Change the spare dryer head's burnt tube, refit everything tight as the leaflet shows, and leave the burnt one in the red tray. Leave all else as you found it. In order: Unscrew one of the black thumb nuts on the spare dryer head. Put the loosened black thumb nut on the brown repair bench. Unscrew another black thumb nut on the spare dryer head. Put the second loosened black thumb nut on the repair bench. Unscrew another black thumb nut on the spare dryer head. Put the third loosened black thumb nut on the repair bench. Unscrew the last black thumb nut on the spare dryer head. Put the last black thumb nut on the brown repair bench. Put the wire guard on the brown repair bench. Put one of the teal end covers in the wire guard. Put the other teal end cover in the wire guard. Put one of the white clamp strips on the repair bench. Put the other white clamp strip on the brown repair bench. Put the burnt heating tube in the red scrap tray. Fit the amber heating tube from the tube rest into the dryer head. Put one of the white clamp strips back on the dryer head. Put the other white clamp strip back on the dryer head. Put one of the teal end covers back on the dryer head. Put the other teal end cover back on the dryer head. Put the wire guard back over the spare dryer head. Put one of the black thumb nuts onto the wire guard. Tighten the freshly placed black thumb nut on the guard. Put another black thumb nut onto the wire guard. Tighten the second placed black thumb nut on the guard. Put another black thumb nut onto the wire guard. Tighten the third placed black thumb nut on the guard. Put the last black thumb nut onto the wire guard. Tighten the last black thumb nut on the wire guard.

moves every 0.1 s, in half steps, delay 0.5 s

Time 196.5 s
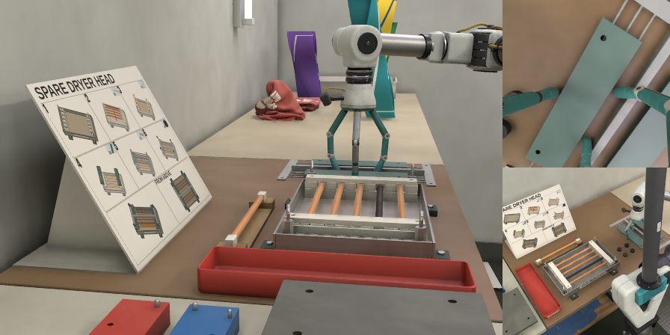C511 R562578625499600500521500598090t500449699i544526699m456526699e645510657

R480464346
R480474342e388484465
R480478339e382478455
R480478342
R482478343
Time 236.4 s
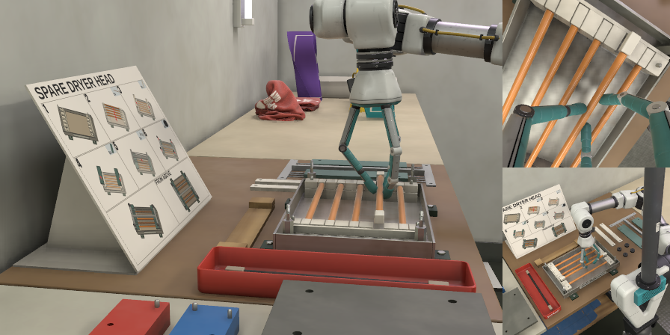C511 R555565530506600499598494479027t500494696i524513700m476513700e575500615

R502502495
R501502497
R499502498500500500500
R501502497
R503502496
R505502497
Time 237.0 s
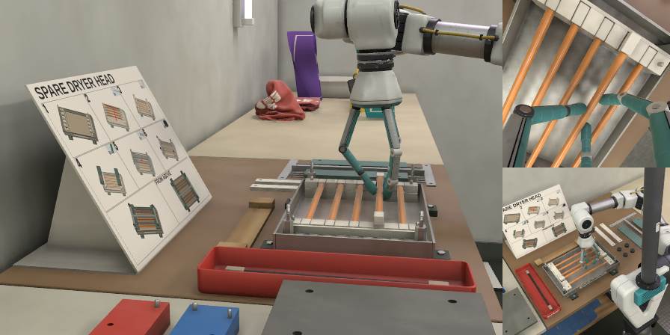C511 R555566529504600499598496479027t500494696i524513700m476513700e575500615

hold
R504500500
R501500502
R499502503498500501500
hold
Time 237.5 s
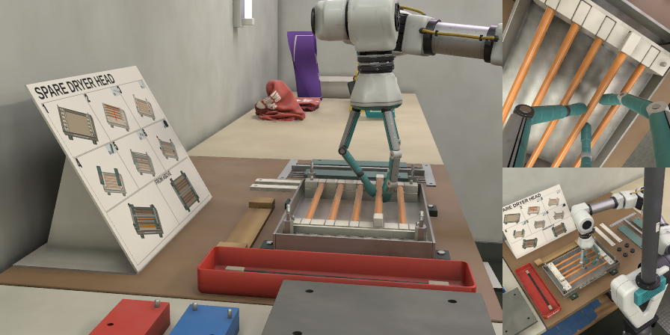C511 R555567529504600499598495479027t500494696i524513700m476513700e575500615

hold
R504500498
R504500498502500499500
R505502497
R503500496
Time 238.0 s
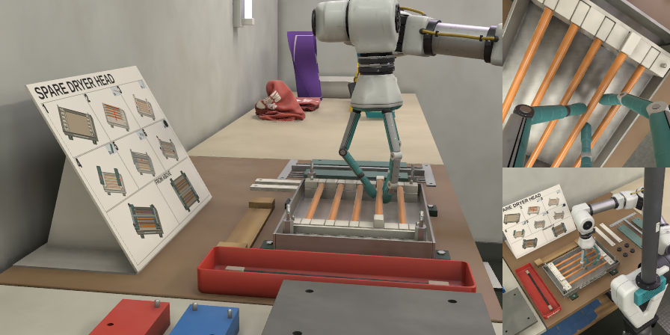C511 R555567530504600498598496479027t500494696i524513700m476513700e576501616

R500500496
hold
hold
hold
R501504497
